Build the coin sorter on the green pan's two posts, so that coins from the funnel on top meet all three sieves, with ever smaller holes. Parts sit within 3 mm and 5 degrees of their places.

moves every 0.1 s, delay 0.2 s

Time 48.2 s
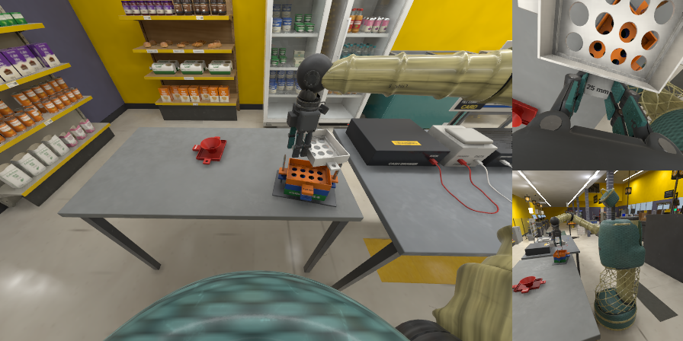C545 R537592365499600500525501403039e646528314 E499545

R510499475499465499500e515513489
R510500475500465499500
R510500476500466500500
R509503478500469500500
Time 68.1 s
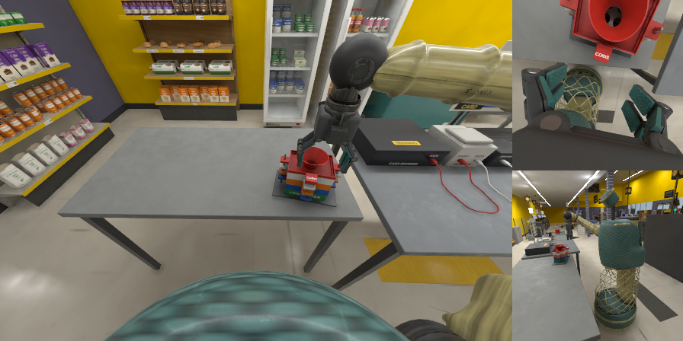C545 R545579334500600500598500478100e660531299 E499545

hold
hold
hold
hold
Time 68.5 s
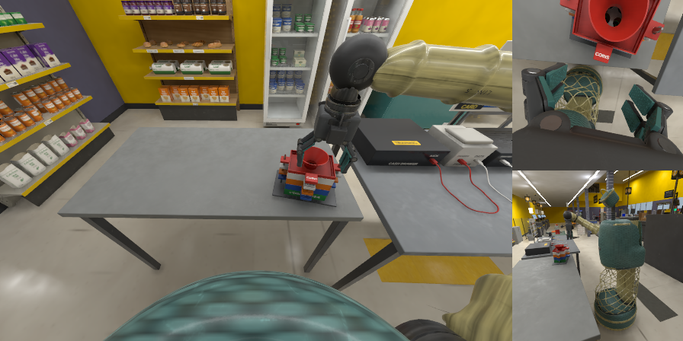C545 R545579334500600500598500478100e660531299 E499545

done
